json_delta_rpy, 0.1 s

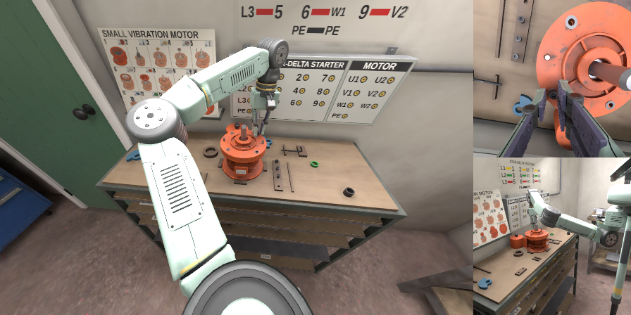R 751 7 162, -5 5 -100, -27 96 6, 16. Base. Head 9 43. Camera 238 13 495, 72 11 -68, 15 -99 0

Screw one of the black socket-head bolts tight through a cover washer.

{"arm": {"position": {"x": 0.4, "y": 0.0, "z": 0.0}, "rotation": {"roll": 0.5, "pitch": -0.6, "yaw": 12.2}}}
